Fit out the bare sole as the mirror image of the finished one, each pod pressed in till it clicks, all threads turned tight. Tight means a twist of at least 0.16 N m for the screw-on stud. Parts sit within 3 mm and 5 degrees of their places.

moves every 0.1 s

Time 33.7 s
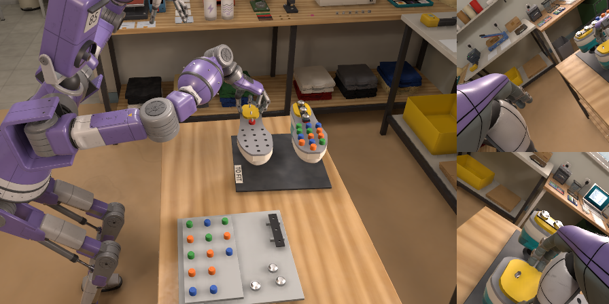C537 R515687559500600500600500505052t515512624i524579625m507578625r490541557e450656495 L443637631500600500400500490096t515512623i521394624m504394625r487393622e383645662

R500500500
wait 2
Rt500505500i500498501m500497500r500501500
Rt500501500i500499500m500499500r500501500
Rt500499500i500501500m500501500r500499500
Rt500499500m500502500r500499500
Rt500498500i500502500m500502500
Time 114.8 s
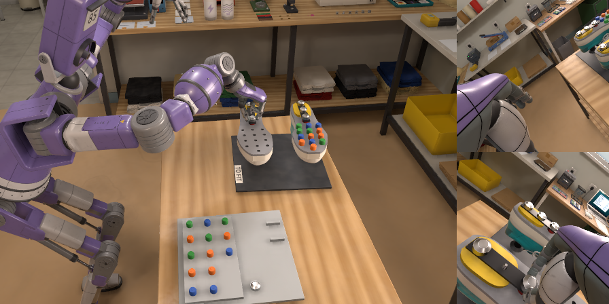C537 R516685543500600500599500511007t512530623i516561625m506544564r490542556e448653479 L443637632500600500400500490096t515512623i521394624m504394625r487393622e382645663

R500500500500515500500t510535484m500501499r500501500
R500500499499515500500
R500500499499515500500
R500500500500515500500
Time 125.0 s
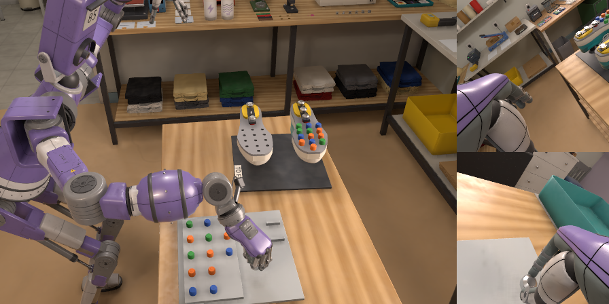C537 R512711423500600500578499438009t515530624i515563625m507545563r490542556e417666429 L443637631500600500400500490096t515512623i521394624m504394625r487393622e381644663

R500480549500488501500e501489501
R500480549500487501500
R501480550501487500500
R501480551501487500500
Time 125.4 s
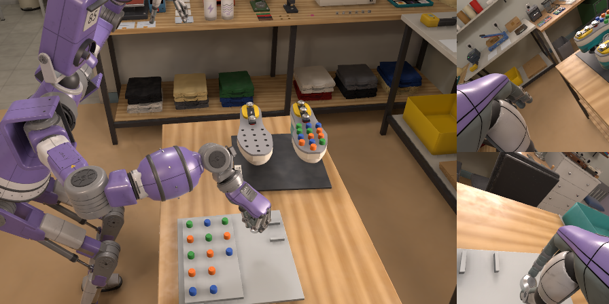C537 R513702445500600500589500454009t515530624i515563625m507545562r490543556e419662430 L443637631500600500400500490096t515512623i521394624m504394625r487393622e382645662

R501480550500487501500
R501479551500486500500
R501480550500487500500e513490512
R501480551501487500500e513489513
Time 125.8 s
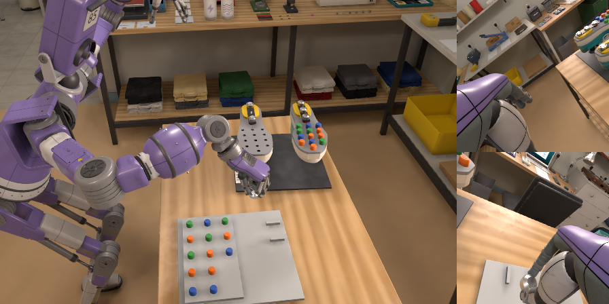C537 R513693467500600499596499473009t515530624i515563625m507545562r490543556e424659435 L443637631500600500400500490096t515512623i521394624m504394625r487393622e382644662

R500480550501487500500e515490515
R500480549500487501500e516491518
R501480550500487500500e517490521
R501481551500487500500e517489523
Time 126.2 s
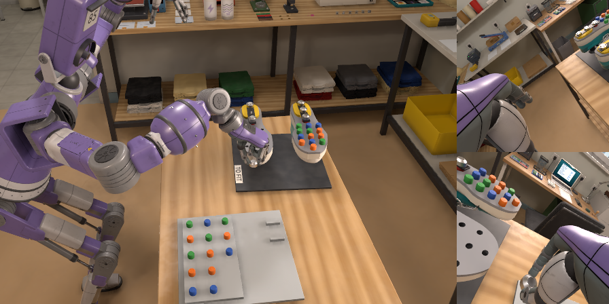C537 R514684489500600500600500493009t515530624i515563625m507545562r490543556e431654443 L443637631500600500400500490096t515512623i521394624m504394625r487393622e382645662

R501483551501487500500
R501487552501487500500
R501493553500487500500
R500496554500487500500
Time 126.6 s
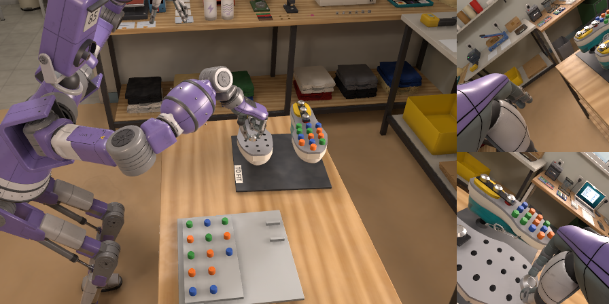C537 R514679512500600500599500513009t515530624i515563625m507545562r490543556e439652455 L443637631500600500400500490096t515512623i521394624m504394625r487393622e382645662

R500496553500487500500e514496530
R501496554500487500500e513493534
R501497554501487500500e512496535
R501498555501487500500e511497538
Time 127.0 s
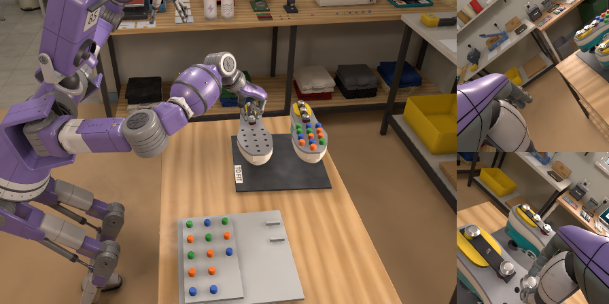C537 R515678536499600500595501533009t515530624i515563625m507545562r490543556e445650470 L443637632500600500400500490096t515512623i521394624m504394625r487393622e382645662

R501498553501487499500
R500507543500487499500
R500513531500488500500
R500509516500493500500
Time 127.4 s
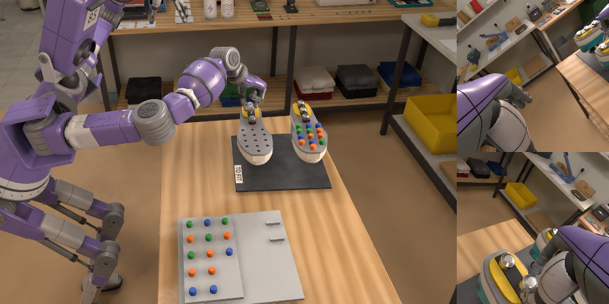C537 R515681553499600500587501550009t515530624i515563625m507545562r490543556e449651484 L443637632500600500400500490096t515512623i521394624m504394625r487393622e382644663

R500503505
hold
R500500499501500500500
hold
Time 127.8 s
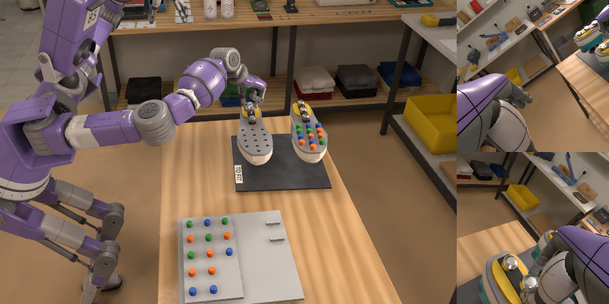C537 R515681554500600500587500550009t515530624i515563625m507545562r490543556e449651484 L443637632500600500400500490096t515512623i521394624m504394625r487393622e382644663

hold
R500501500
R500504499
R500506499
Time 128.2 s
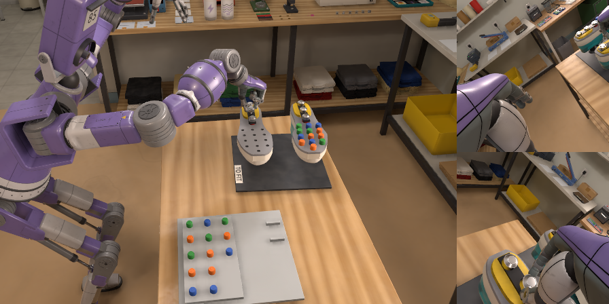C537 R515682554500600500587500550009t515530624i515563625m507545562r490543556e449652484 L443637632500600500400500490096t515512623i521394624m504394625r487393622e382644663

R500506500
R500505501
hold
R500500500
hold
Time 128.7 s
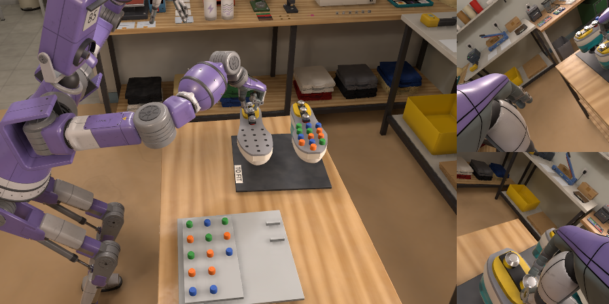C537 R515683554500600500587500550009t515530624i515563625m507545562r490543556e449653483 L443637631500600500400500490096t515512623i521394624m504394625r487393622e382644663

hold
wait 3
R500501500500505500500
R500501500500512500500
R500501500500519500500
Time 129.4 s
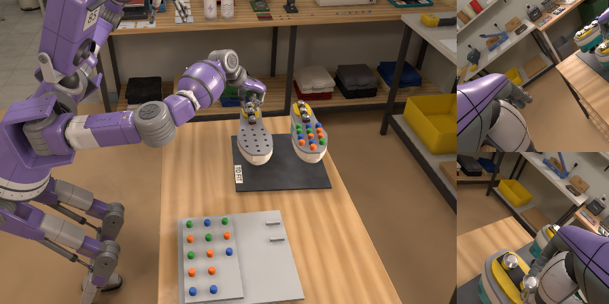C537 R515684554500600501592500539009t514530624i515563625m507545562r490543556e449652484 L443637631500600500400500490096t515512623i521394624m504394625r487393622e382644663

R500501500499523500500
R500501500499526500500
R500501500500527500500
R500501500500527500500
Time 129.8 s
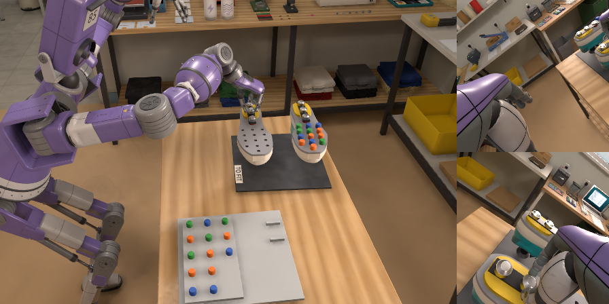C537 R515684554500600500600500501009t514530624i515563625m507545562r490543556e449650490 L443637632500600500400500490096t515512623i521394624m504394625r487393622e382644663

R500501500500527500500e499493523
R500501500500525500500
R500501500500520500500
R500501500499512500500
